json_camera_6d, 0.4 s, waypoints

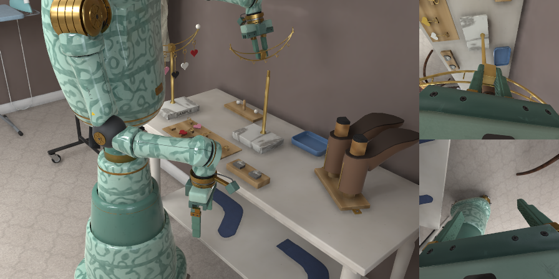R -19 215 1217, -2 87 49, -26 47 -85, 110. L 197 -323 1699, 22 93 29, 91 -30 28, 22. Base. Camera 881, 2 -87 -49
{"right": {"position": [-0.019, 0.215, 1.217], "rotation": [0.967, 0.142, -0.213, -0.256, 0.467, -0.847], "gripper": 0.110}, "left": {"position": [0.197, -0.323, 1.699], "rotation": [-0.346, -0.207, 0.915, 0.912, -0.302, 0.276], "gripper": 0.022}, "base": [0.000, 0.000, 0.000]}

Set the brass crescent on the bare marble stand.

{"right": {"position": [-0.019, 0.215, 1.217], "rotation": [0.967, 0.142, -0.213, -0.256, 0.467, -0.846], "gripper": 0.110}, "left": {"position": [0.215, -0.324, 1.669], "rotation": [0.042, -0.280, 0.959, 0.996, -0.065, -0.062], "gripper": 0.000}, "base": [0.000, 0.000, -0.001]}
